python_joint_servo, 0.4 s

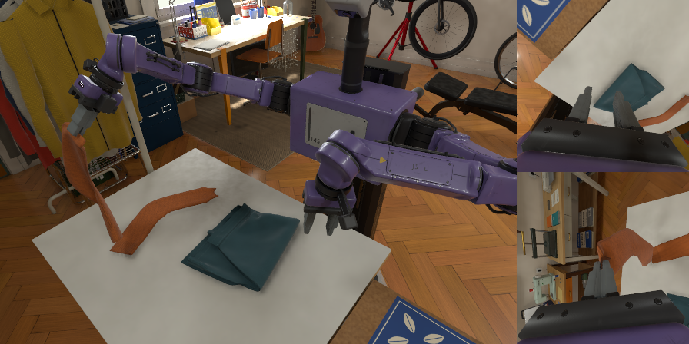R joints 113 41 99 65 -83 -105 -44, 694 -365 1214, 66 -27 -70, -75 -21 -63, 3. L joints 110 51 90 107 -30 -113 -45, 460 158 1033, 0 -17 -99, 63 -77 13, 40. Torso joints 681. Base. Camera 904 400 1567, -58 -54 -60, -65 76 -5
right.servo_j([1.978, 0.721, 1.730, 1.138, -1.449, -1.825, -0.776])
right.gripper.move(0.003)
left.servo_j([1.922, 0.897, 1.569, 1.872, -0.530, -1.981, -0.794])
left.gripper.move(0.040)
torso.move(0.681)
base.move(0.000, 0.000, 0.000)

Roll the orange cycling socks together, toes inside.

right.servo_j([1.978, 0.722, 1.730, 1.141, -1.450, -1.823, -0.776])
right.gripper.move(0.000)
